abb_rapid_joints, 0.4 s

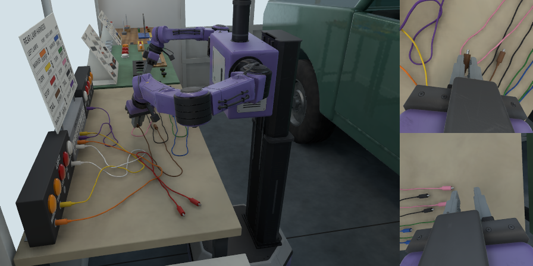R joints 94 110 92 136 -72 -86 52, 400 -410 119, 43 1 -91, 0 -100 -1, 30. L joints 94 44 80 119 -79 -61 25, 453 18 63, 19 -47 -86, -93 -37 0, 12. Torso joints 714. Base. Camera 423 1214 626, -16 -87 -46, -98 18 0
T_ROB_R: MoveAbsJ [94.0,110.1,92.4,135.6,-72.3,-86.1,51.8], vmax, fine, tool0;
T_ROB_R: g_MoveTo 30.1;
T_ROB_L: MoveAbsJ [93.6,44.3,80.0,119.2,-79.4,-61.0,24.9], vmax, fine, tool0;
T_ROB_L: g_MoveTo 12.2;
Set_torso [713.9];
Set_base [0.0,0.0,0.0];

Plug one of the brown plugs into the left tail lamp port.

T_ROB_R: MoveAbsJ [94.1,110.0,92.7,135.5,-71.8,-86.6,51.9], vmax, fine, tool0;
T_ROB_L: MoveAbsJ [99.1,55.4,79.2,121.1,-79.2,-65.7,37.8], vmax, fine, tool0;
T_ROB_L: g_MoveTo 0.0;
Set_torso [711.5];
